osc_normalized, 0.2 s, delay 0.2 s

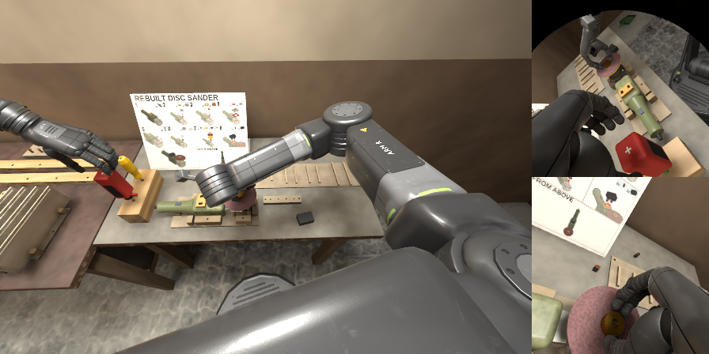R 389 -33 128, 0 0 -100, 85 -53 -1, 31, tips 15 24 124, 24 70 125, 7 69 125, -10 42 58, -22 41 53. L 494 319 251, 0 0 -100, 35 94 0, 62, tips 15 -8 124, 21 -85 125, 4 -86 125, -12 -86 122, -28 -88 109. Base. Head -17 53. Camera 66 -20 640, 56 -18 -81, -30 -95 0

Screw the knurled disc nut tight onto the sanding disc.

[-0.001, 0.000, -0.001, 0.011, -0.002, 0.599, 0.34, 0.000, 0.000, 0.000, 0.000, 0.000, 0.000, 0.000, 0.000, 0.000, 0.000, -0.003, 0.013, 0.000, 0.000, 0.000, 0.000, 0.000, 0.000, 0.000, 0.000, 0.000, -0.30, 0.000, 0.000, 0.000, 0.000, 0.000, 0.000, 0.000, 0.000, 0.000, 0.000, 0.000, 0.000, 0.000, 0.000, 0.000, 0.000, 0.000, 0.000, 0.000, 0.000]
